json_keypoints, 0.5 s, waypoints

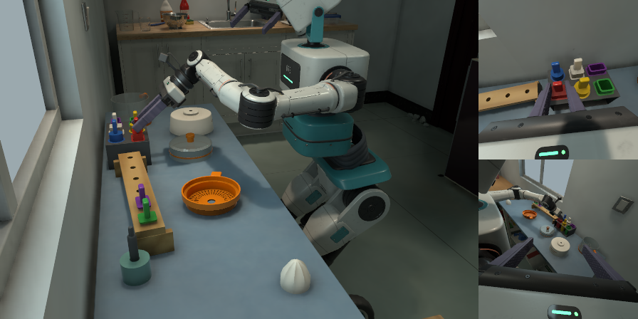R 218 -307 338, 64 64 -42, 74 -67 11, 128. L 638 98 121, 76 6 -65, 8 -100 0, 34. Base. Camera 554 1277 546, -17 -89 -43, -98 19 0
{"right": {"points": [140.7, -383.3, 388.8, 163.1, -257.2, 329.9, 272.2, -355.9, 346.0]}, "left": {"points": [547.2, 90.7, 199.2, 640.5, 71.3, 121.4, 636.1, 125.1, 121.4]}, "base": [0.0, 0.0, 0.000]}

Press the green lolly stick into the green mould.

{"right": {"points": [139.6, -383.4, 388.7, 162.0, -257.3, 329.7, 271.1, -356.0, 346.0]}, "left": {"points": [544.7, 113.5, 268.6, 638.4, 92.7, 190.8, 633.2, 150.5, 190.8]}}
